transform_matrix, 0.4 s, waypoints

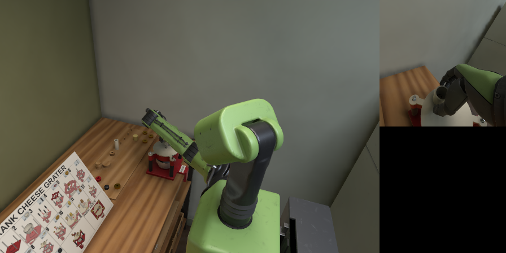R 411 -691 1012, 17 -25 -95, -84 -54 0, 52, tips 15 13 125, 24 80 126, 6 80 126, -10 42 62. Base. Camera 77 369 1849, 18 -81 -56, -96 -27 9
matrix: 0.512 -0.843 0.166 0.411 -0.804 -0.538 -0.252 -0.691 0.301 -0.004 -0.954 1.012; gripper: 0.052; thumb: 0.015 0.013 0.125; index: 0.024 0.080 0.126; middle: 0.006 0.080 0.126; ring: -0.010 0.042 0.062
base: 0.000 0.000 0.000

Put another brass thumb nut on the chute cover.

matrix: 0.505 -0.848 0.162 0.411 -0.809 -0.531 -0.253 -0.691 0.301 -0.003 -0.954 1.028; gripper: 0.053; index: 0.024 0.081 0.125; ring: -0.010 0.041 0.066
